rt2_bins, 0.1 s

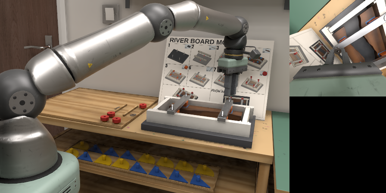R 634 -390 113, 0 0 -100, -86 51 0, 23. Base. Camera -430 -472 375, 90 35 -27, 36 -93 2

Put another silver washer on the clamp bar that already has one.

0 128 128 126 128 128 128 224 128 128 128
